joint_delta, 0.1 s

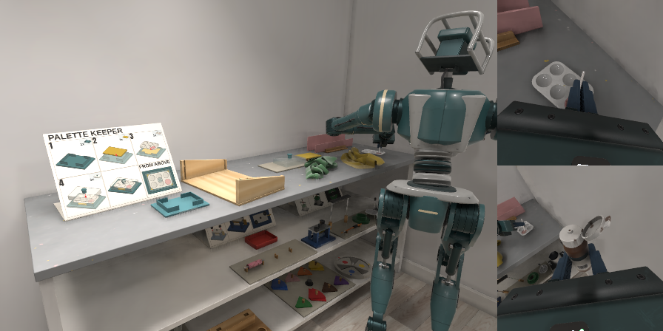R joints 59 80 -62 137 53 -36 -145, 453 -194 184, 72 50 -48, 57 -82 2, 30. L joints 54 53 -72 116 14 -79 83, 544 268 53, 76 24 -60, 30 -95 0, 3. Torso joints 331. Base. Camera -1435 57 447, 84 47 -27, 49 -87 0

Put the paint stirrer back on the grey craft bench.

R500500500500500500500499 L515494490485507506499497 B500500500
